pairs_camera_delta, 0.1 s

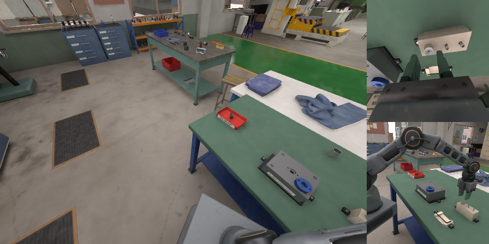R 753 353 456, 0 67 74, 57 61 -55, 38. Base. Camera 684, 0 -68 -73

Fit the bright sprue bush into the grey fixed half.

position x=+1 y=+2 z=-1 rotation rx=-0.1 ry=+0.1 rz=-0.1 | base forward=+0 left=+0 turn_left=+0.0
